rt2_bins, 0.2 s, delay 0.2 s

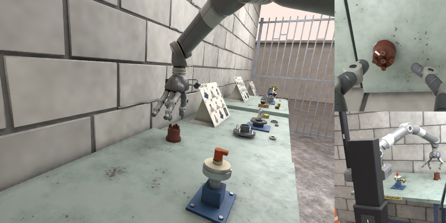R 678 -374 135, -1 1 -100, 8 100 1, 76, tips 0 -51 176, 30 124 157, 0 48 178, -30 125 157. Base. Camera 297 406 345, 47 -85 -23, -87 -49 6

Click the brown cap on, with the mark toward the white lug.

0 130 127 123 128 128 128 128 128 128 128 128 128 128 128 128 128 128 128 128 128 128 128
